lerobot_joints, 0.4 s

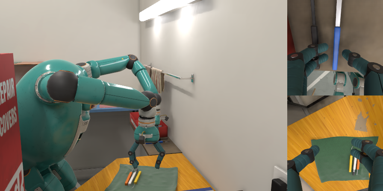R joints 89 93 -75 114 -86 75 51, 442 -359 849, -1 0 -100, -99 16 1, 61, tips 0 -39 145, 12 39 147, -12 38 147. L joints 116 64 -124 101 -83 45 -22, 487 259 731, 0 0 -100, 23 -97 0, 26, tips 0 22 145, 12 -21 147, -12 -21 147. Torso joints 413. Base. Camera 450 -1302 1276, -2 98 -18, 100 2 0
{"right_j1.pos": 88.7, "right_j2.pos": 93.4, "right_j3.pos": -74.7, "right_j4.pos": 113.7, "right_j5.pos": -85.6, "right_j6.pos": 75.0, "right_j7.pos": 50.9, "right_grip.pos": 48, "right_thumb_x.pos": 0.0, "right_thumb_y.pos": -39.5, "right_thumb_z.pos": 145.2, "right_index_x.pos": 11.5, "right_index_y.pos": 38.6, "right_index_z.pos": 146.7, "right_middle_x.pos": -11.5, "right_middle_y.pos": 38.3, "right_middle_z.pos": 146.6, "left_j1.pos": 115.9, "left_j2.pos": 63.9, "left_j3.pos": -124.4, "left_j4.pos": 101.3, "left_j5.pos": -82.9, "left_j6.pos": 45.3, "left_j7.pos": -22.3, "left_grip.pos": 21, "left_thumb_x.pos": 0.0, "left_thumb_y.pos": 22.1, "left_thumb_z.pos": 145.2, "left_index_x.pos": 11.5, "left_index_y.pos": -21.0, "left_index_z.pos": 146.8, "left_middle_x.pos": -11.5, "left_middle_y.pos": -20.8, "left_middle_z.pos": 146.5, "t1.pos": 413.0, "forward.pos": 0.0, "left.pos": 0.0, "turn_left.pos": 0.0}

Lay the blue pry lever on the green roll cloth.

{"right_j1.pos": 88.7, "right_j2.pos": 93.4, "right_j3.pos": -74.7, "right_j4.pos": 113.7, "right_j5.pos": -85.6, "right_j6.pos": 75.0, "right_j7.pos": 50.9, "right_grip.pos": 49, "right_thumb_x.pos": 0.0, "right_thumb_y.pos": -39.6, "right_thumb_z.pos": 145.6, "right_index_x.pos": 11.5, "right_index_y.pos": 38.8, "right_index_z.pos": 146.9, "right_middle_x.pos": -11.5, "right_middle_y.pos": 37.8, "right_middle_z.pos": 147.2, "left_j1.pos": 115.4, "left_j2.pos": 63.5, "left_j3.pos": -124.5, "left_j4.pos": 100.9, "left_j5.pos": -83.2, "left_j6.pos": 44.9, "left_j7.pos": -22.1, "left_grip.pos": 21, "left_thumb_x.pos": 0.0, "left_thumb_y.pos": 22.2, "left_thumb_z.pos": 145.2, "left_index_x.pos": 11.5, "left_index_y.pos": -20.6, "left_index_z.pos": 146.7, "left_middle_x.pos": -11.5, "left_middle_y.pos": -20.6, "left_middle_z.pos": 146.4, "t1.pos": 412.9, "forward.pos": -0.1, "left.pos": 0.1, "turn_left.pos": 0.0}
